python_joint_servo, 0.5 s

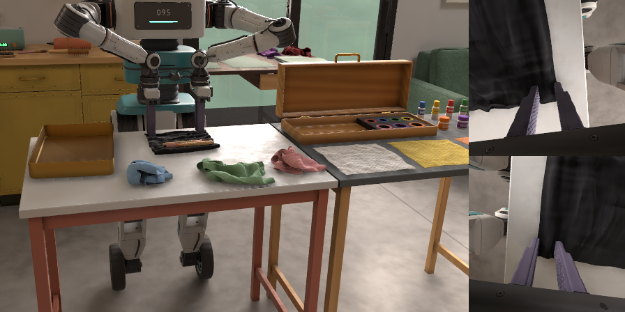R joints 94 16 -123 129 -109 63 25, 252 -66 19, 0 0 -100, 100 1 0, 27. L joints 85 31 -118 135 65 -73 20, 248 113 18, 0 0 -100, -100 -1 0, 27. Torso joints 386. Base. Camera 2111 -300 618, -90 27 -35, 27 96 3
right.servo_j([1.636, 0.285, -2.154, 2.252, -1.900, 1.095, 0.444])
right.gripper.move(0.027)
left.servo_j([1.479, 0.542, -2.055, 2.352, 1.129, -1.266, 0.340])
left.gripper.move(0.027)
torso.move(0.386)
base.move(0.000, 0.000, 0.000)

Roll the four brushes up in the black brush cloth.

right.servo_j([1.618, 0.281, -2.166, 2.237, -1.920, 1.089, 0.444])
right.gripper.move(0.024)
left.servo_j([1.461, 0.540, -2.067, 2.342, 1.097, -1.258, 0.345])
left.gripper.move(0.024)
